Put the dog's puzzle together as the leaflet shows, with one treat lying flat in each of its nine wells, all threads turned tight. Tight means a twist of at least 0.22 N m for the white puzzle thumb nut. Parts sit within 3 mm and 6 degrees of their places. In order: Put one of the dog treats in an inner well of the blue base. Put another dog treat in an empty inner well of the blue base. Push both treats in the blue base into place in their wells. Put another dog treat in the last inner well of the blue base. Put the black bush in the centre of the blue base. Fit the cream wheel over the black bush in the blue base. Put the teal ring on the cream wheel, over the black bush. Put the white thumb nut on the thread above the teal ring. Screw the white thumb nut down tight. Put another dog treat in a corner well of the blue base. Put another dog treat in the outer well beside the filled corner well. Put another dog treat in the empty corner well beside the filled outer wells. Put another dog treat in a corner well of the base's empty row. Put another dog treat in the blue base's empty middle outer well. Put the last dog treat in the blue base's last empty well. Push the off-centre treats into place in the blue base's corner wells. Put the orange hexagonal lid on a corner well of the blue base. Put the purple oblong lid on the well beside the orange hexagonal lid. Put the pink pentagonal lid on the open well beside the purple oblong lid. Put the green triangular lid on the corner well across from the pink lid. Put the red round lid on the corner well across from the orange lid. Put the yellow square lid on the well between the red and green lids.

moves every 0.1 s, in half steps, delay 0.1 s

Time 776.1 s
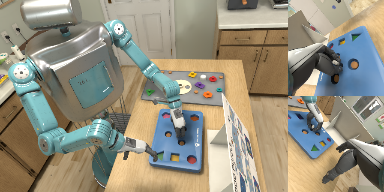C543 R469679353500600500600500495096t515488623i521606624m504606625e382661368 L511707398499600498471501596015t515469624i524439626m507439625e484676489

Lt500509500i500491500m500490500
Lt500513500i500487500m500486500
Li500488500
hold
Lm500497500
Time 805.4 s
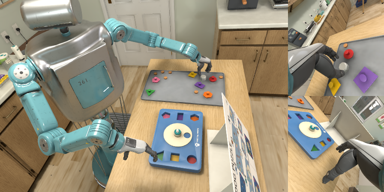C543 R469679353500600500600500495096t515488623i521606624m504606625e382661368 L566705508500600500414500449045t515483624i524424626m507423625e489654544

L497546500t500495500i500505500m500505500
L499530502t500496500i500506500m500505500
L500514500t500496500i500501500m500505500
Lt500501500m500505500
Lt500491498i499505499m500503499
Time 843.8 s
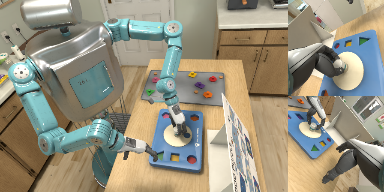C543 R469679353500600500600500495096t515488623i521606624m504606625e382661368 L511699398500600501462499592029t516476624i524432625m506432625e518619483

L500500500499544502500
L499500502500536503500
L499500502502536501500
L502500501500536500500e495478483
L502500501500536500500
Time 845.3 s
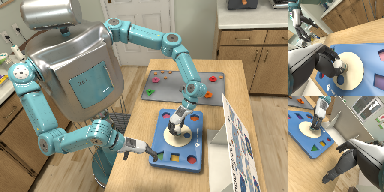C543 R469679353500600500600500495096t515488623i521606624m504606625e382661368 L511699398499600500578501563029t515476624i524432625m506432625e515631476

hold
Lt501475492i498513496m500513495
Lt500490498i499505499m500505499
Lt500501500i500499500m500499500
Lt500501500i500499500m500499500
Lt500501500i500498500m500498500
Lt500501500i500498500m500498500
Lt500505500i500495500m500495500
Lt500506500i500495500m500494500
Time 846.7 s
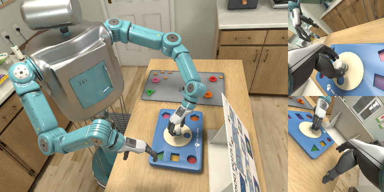C543 R469679353500600500600500495096t515488623i521606624m504606625e382661368 L511699398500600500575500566044t515483624i524424625m506424626e515630476

L500498500498422499500e521454548
L498498499497442500500e514448521
L497500497499454502500e507442501
L500502500500456500500e503438487
L502498501500458500500
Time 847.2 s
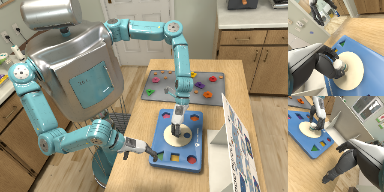C543 R469679353500600500600500495096t515488623i521606624m504606625e382662368 L511700398501600500526500596043t515483624i524424625m506424626e519619484

L499498502499460502500
L497500500500460503500
L497500500502460501500
L500500500500460500500
L503500500498460499500
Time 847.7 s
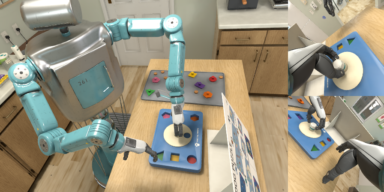C543 R469679353500600500600500495096t515488623i521606624m504606625e382661368 L511699399500600501490499600043t515483624i524424625m506424626e519611482

L501500498500454500500
L501500498500430500500
L501500498500406500500e490536471
L501500498498394499500
L500498497500392497500e474528427
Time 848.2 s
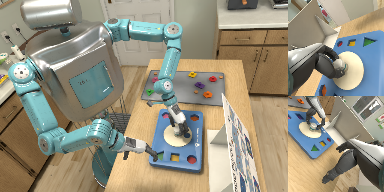C543 R469679353500600500600500495096t515488623i521606624m504606625e382661368 L511699398499600500433499575043t515483624i524424625m506424626e518621482

L498500499501392498500
L498500499501392498500e460528419
L499502502502390501500
L500502500502390501500
L497502500503392500500e444526429
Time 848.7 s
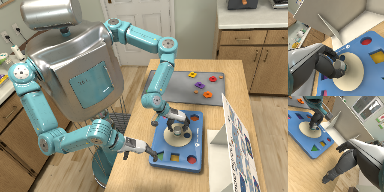C543 R469679353500600500600500495096t515488623i521606624m504606625e382661368 L512699398499600499401499484043t515483624i524424625m506424626e509629463

L497502500503402500500
L497500500501442498500
L499500502500480500500
hold
L500500500
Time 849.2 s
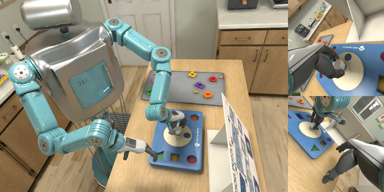C543 R469679353500600500600500495096t515488623i521606624m504606625e382661368 L511699398500600500425500434043t515483624i524424625m506424626e500634451

Lt500499500m500502499
Lt500495500i500505500m500506499
hold
Lt500495500i500505500m500505500
Lt500501500i500505500m500504500
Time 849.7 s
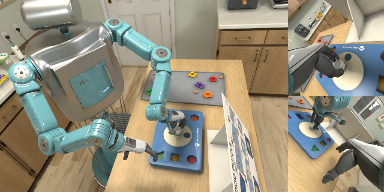C543 R469679353500600500600500495096t515488623i521606624m504606625e382661368 L511699398500600500425500434035t515479624i524429625m506429625e500634451

Lt500501500i500505500m500504500
Lt500499500i500501500m500501500
Lt501485497i499505498m500505498
Lt502473493i499510497m499510496
Lt503466488i498515495m499514494
Lt503469489
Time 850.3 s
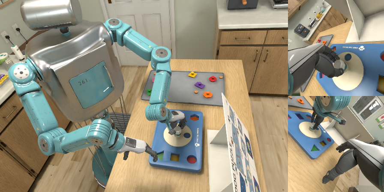C543 R469679353500600500600500495096t515488623i521606624m504606625e382661368 L511699398500600500425500434031t515477624i524431625m506432625e500634451

L500500500500528500500t503469489i498516495m500515494
L503500500500570500500e537480537
L502500501500598500500
L502500501500606500500
L503500500500608500500e548470570
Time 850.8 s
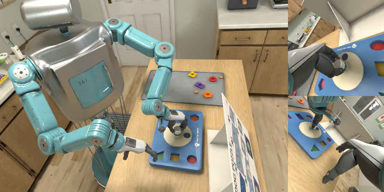C543 R469679353500600500600500495096t515488623i521606624m504606625e382661368 L511699398500600500404500472029t515476624i524432625m506432625e506631458

L503500500500608500500
L502500501500608500500e539468578
L502500501500608500500
L502500501499610502500
L500502500500610503500e517464552
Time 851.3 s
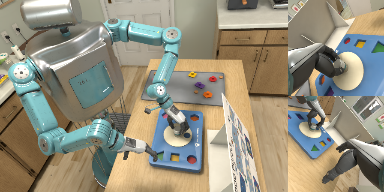C543 R469679353500600500600500495096t515488623i521606624m504606625e382661368 L511699398500600501424500564029t516476624i524432625m506432625e517623477

L500500500499592502500
L502500501499564502500
L502500501500544500500
L499500502500538500500
L500500503500538500500t501477493i498513497m500512496
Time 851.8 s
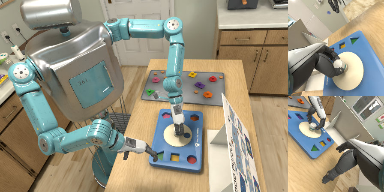C543 R469679353500600500600500495096t515488623i521606624m504606625e382661368 L511700398500600500486500599029t516476624i524432625m506432625e519615484

L502500501500540500500e497484485
L500500500500540500500t501474492i498514496m500513495
L500500500500540500500t501471490i497516495m499515494e503550515
L500500500500542500500t501473491i497515496m499514495
L502500501500544500500t500478494i498512497m500511496e497560510
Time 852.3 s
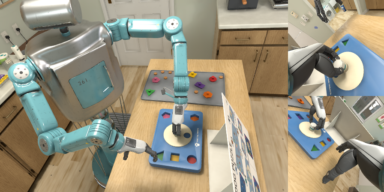C543 R469679353500600500600500495096t515488623i521606624m504606625e382661368 L511699398500600500521500598029t516476624i524432625m506432625e519615483

L502500501500546500500e493558499
L502500501501566498500t500477493e485560475
L502500501500586500500t501473491i498515496m500513495
L502500501499566502500t501471490i498516495m499515494
Lt501470489i497517495m499516494
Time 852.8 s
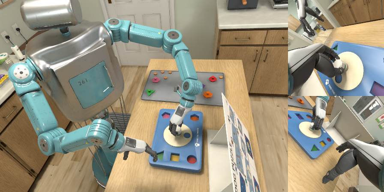C543 R469679353500600500600500495096t515488623i521606624m504606625e382661368 L511700398500600500569500572029t516476624i524431625m506431625e516630479

L499500502500506497500t501472491i497516496m500515495
Lt500479494i498512497m500511496
hold
Lt500488497i499507498m500506498
Lt500499500i500501500m500501500
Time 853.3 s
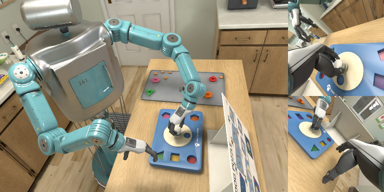C543 R469679353500600500600500495096t515488623i521606624m504606625e382661368 L511700398500600500578500563030t516476624i524431625m506431625e514631476

Lt500501500i500499500m500499500
Lt500501500i500498500m500499500
Lt500501500i499498500m500498500
Lt500502500i499498500m500498500
L500500500t500505500i500495500m500494500
Lm501494500
Lt499503500m501496500
Li500499500m501499500
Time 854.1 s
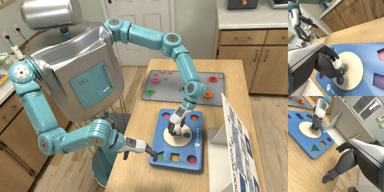C543 R469679353500600500600500495096t515488623i521606624m504606625e382661368 L511700399500600500578500563043t516482624i524424626m506424625e515631476

L501500498500482500500m500501500
L501500498500442500500
L502500501500418500500e523460555
L499498502499430502500t500499500e519444534
L498498499499448502500e511444509
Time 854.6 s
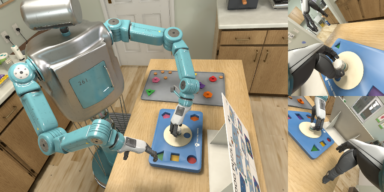C543 R469679353500600500600500495096t515488623i521606624m504606625e382661368 L512700399501600500546499589044t515483624i524424626m506424625e517627483

L498502499500456500500e505442494
L500500500500456500500
L500500503500458500500e500456487
L499500502500458500500
L498500499500458500500
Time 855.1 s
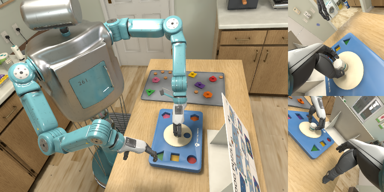C543 R469679353500600500600500495096t515488623i521606624m504606625e382661368 L511700399500600500508500600043t515482624i524424626m506424625e519613483

L500498497499458502500
L500500500500458500500
L501500498500456500500
L501500498500434500500e495532493
L501500498500408500500
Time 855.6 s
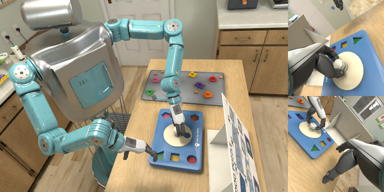C543 R469679353500600500600500495096t515488623i521606624m504606625e382662368 L511700398500600501467499595043t515482624i524424626m506424625e519618485

L501500498498394499500e483532448
L500500500498390499500
L500500497501390498500
L498502499503390500500e459528415
L497502500503390500500
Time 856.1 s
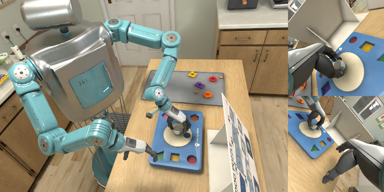C543 R469679353500600500600500495096t515488623i521606624m504606625e382661368 L512700398499600499404500527043t515482624i524424626m506424625e514627472

L499500502501390498500
L499502502501390498500e444528429
L497500500502396501500
L497500500502432501500
hold
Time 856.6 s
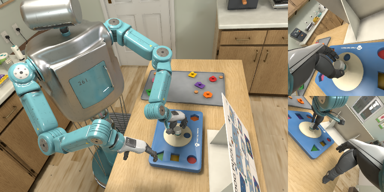C543 R469679353500600500600500495096t515488623i521606624m504606625e382661368 L511699398499600500423499436043t515482624i524424626m506424625e501634453

hold
L500500500500500500500
L498500499
hold
Lt500495500i500506500m500505500
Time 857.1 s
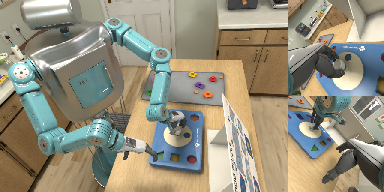C543 R469679353500600500600500495096t515488623i521606624m504606625e382661368 L511699398500600500427500432043t515482624i524424626m506424625e499635451

hold
Lt500495500i500506500m500505500
Lt500499500i500506500m500505500
Lt500501500i500503500m500505500
Lt500496499i500503499m500502499
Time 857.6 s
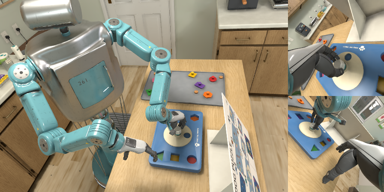C543 R469679353500600500600500495096t515488623i521606624m504606625e382661368 L511700398500600500426500432034t515479625i524430626m506430626e499635451

Lt501482496i499508498m500506497
Lt503470491i498513496m500511495
L500500500500520500500t503467489i498516495m499514494
L503500500500562500500i498517495m499515494
L503500500500596500500e551474554
L502500501498608499500
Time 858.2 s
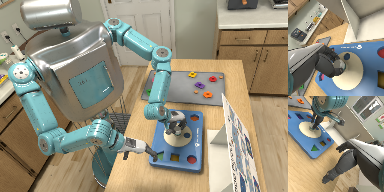C543 R469679353500600500600500495096t515488623i521606624m504606625e382661368 L511700398500600500414500448029t515476624i524432625m505432625e502634454

L502500501500608500500
L502500501500608500500e546468576
L502500501500610500500
L502500501500610500500e535466580
L502500501500610500500
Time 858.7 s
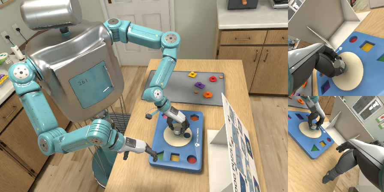C543 R469679353500600500600500495096t515488623i521606624m504606625e382661368 L511700398500600500410500543029t516476624i524432625m505432625e515626473

L502500501502610501500
L502500501499596502500e512462536
L502500501499570502500
L502500501500548500500
L500500500500540500500
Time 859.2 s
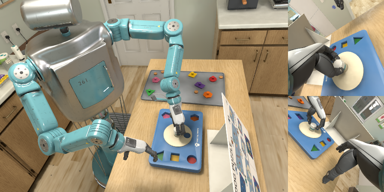C543 R469679353500600500600500495096t515488623i521606624m504606625e382661368 L511700398500600500476500597029t516476624i524432625m505432625e519617485

L500500503499540502500
L502500501500538500500
L503500500501538498500e498500496
L503500500500540500500
L502500501499540502500e503558525
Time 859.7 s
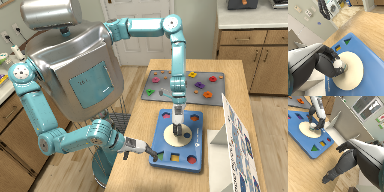C543 R469679353500600500600500495096t515488623i521606624m504606625e382661368 L511700398500600501512499599029t516476624i524432625m505432625e518611481

L502500501500540500500
L500500500500542500500e495552506
L502500501500554500500e489556491
L502500501500576500500
L502500501498580499500
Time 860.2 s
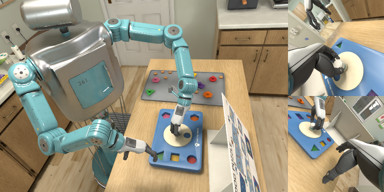C543 R469679353500600500600500495096t515488623i521606624m504606625e382661368 L511700398500600500550500587029t516475624i524432625m505432625e518626483

L500500500498550499500
hold
L500498500500502500500t501469489i497518494m501514495
hold
Lt500473492i497515496m500512496
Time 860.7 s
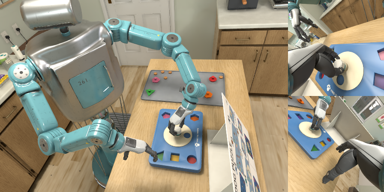C543 R469679353500600500600500495096t515488623i521606624m504606625e382661368 L511700398500600500578500563029t516475624i524432625m505432625e514630476

Lt500488497i499506498m499505498
Lt501500500i500499500m499500500
Lt501501500m500499500
L500500500t501502500i500499500m500499500
Lt500502500i500498500m500498500
Lt500504500i500496500m500496500
Lt499505500i500494500m500494500
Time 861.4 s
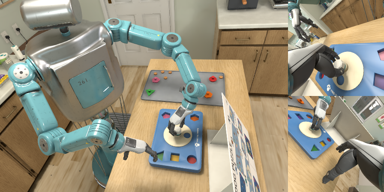C543 R469679353500600500600500495096t515488623i521606624m504606625e382661368 L511700398500600500578500563035t516479624i524428626m505429625e514630476

Lt499503500i500496500m501496500
hold
L500500500500498500500
L502500501501466498500
L503502500501426498500e521472556
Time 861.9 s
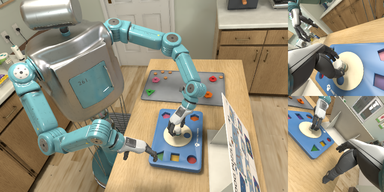C543 R469679353500600500600500495096t515488623i521606624m504606625e382661368 L511700398500600500576500565043t515482624i524424626m506424625e515630476

L500500500500418500500
L497498500497432500500e514456530
L498500499497444500500
L500500500500448500500
L497500500502450501500e503480505
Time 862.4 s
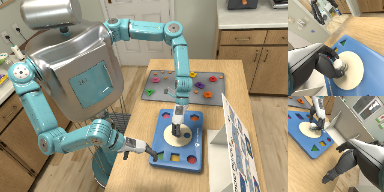C543 R469679353500600500600500495096t515488623i521606624m504606625e382661368 L512700398501600500523500597044t515482624i524424626m506424625e519621485

L496498499500448503500e501514514
L500500500499446502500e500540523
L503498500498444499500e495552522
L501500498501434498500
L501500498500414500500
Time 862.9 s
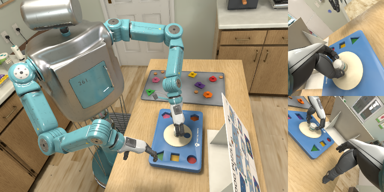C543 R469679353500600500600500495096t515488623i521606624m504606625e382661368 L511700399500600501474499597044t515482624i524424626m506424625e519625489

L501500498498398499500
L501500498500390497500
L501500498500390497500
L500500497501390498500e463526413
L497502500501410498500
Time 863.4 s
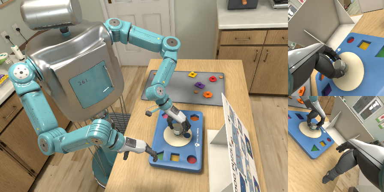C543 R469679353500600500600500495096t515488623i521606624m504606625e382661368 L511700398499600499407500536044t515482624i524424626m506424625e513637478

L497500500501452498500e480502458
hold
hold
hold
Lt500497500i499503500m500502500
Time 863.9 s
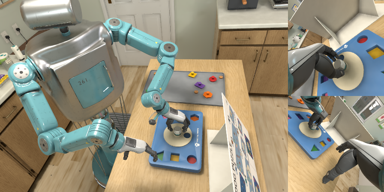C543 R469679353500600500600500495096t515488623i521606624m504606625e382661368 L511700398500600500400500505044t515482624i524424626m506424625e509638468

Lt500494500i499506500m500505500
Lm500505500
Lt500495500i500506500m500505500
Lt500501500i500506500m500505500
Lt500500499i500501500m500501500
